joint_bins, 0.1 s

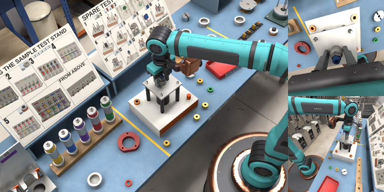R joints -8 -10 105 0 84 -154, 552 65 200, 0 0 -100, -32 -95 0, 42. Camera 134 782 1216, 35 -49 -80, -86 -50 -7

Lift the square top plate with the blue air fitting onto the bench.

128 128 128 128 128 128 50
